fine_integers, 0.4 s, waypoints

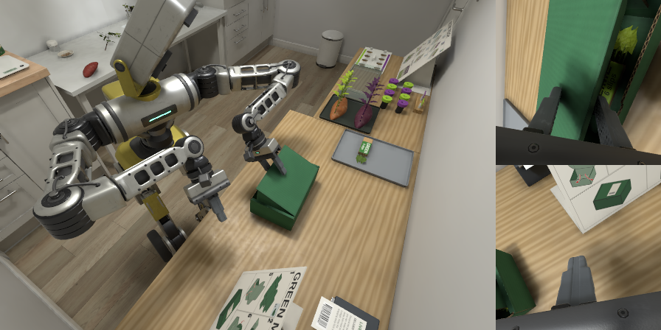R 450 -37 934, 64 -6 -76, -9 -100 0, 0. L 415 231 883, 60 20 -77, -73 -25 -63, 42. Base. Camera 759 -225 1552, -49 45 -75, 67 74 1
44976,-3663,93359,29187,-1337,10677,0,41516,23100,88336,-20585,14759,-5282,4246,0,0,0

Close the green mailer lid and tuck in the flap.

44980,-3659,93342,29190,-1334,10675,0,41460,23101,88598,-21633,15508,-4270,4121,-4,0,-2
